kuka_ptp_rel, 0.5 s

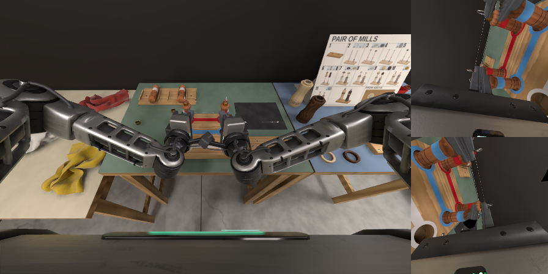R joints 71 31 -116 129 -21 -93 19, 434 -56 150, 96 17 -23, 24 0 97, 11. L joints 76 27 -120 126 -18 -93 23, 447 52 148, 96 -16 -22, -22 1 -98, 0. Torso joints 476. Base. Head 0 55. Camera 112 0 488, 57 0 -82, 0 -100 0

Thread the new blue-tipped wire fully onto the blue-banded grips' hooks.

R: PTP_REL {A1 0.03, A2 -0.73, A3 1.66, A4 -3.29, A5 1.75, A6 2.59, A7 0.49}
L: PTP_REL {A1 -0.06, A2 -0.04, A3 0.27, A4 0.03, A5 0.47, A6 0.10, A7 -0.09}
